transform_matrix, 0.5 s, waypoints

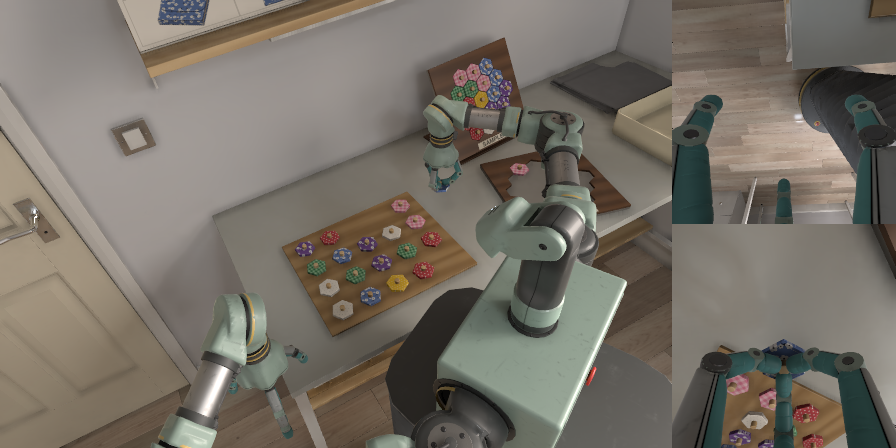R 452 -508 861, 0 1 -100, -92 40 0, 8, tips 0 -12 131, 10 6 132, -10 6 132. L 375 252 959, 0 0 -100, 0 -100 0, 142, tips 0 82 147, 71 -41 147, -71 -41 147. Base. Camera -57 435 1781, 51 -50 -70, -78 -61 -14
right matrix: -0.402 -0.916 -0.001 0.452 -0.916 0.402 0.007 -0.508 -0.006 0.003 -1.000 0.861; gripper: 0.008; thumb: 0.000 -0.012 0.131; index: 0.010 0.006 0.132; middle: -0.010 0.006 0.132
left matrix: 1.000 0.000 -0.001 0.375 0.000 -1.000 -0.002 0.252 -0.001 0.002 -1.000 0.959; gripper: 0.142; thumb: 0.000 0.082 0.147; index: 0.071 -0.041 0.147; middle: -0.071 -0.041 0.147
base: 0.000 0.000 0.000

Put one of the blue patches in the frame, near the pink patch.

right matrix: -0.545 -0.839 0.001 0.330 -0.839 0.545 -0.002 -0.676 0.002 -0.002 -1.000 0.861; gripper: 0.000; thumb: 0.000 -0.006 0.127; index: 0.001 0.001 0.124; middle: -0.001 0.000 0.125
left matrix: 1.000 0.000 0.000 0.375 0.000 -1.000 -0.001 0.252 0.000 0.001 -1.000 0.959
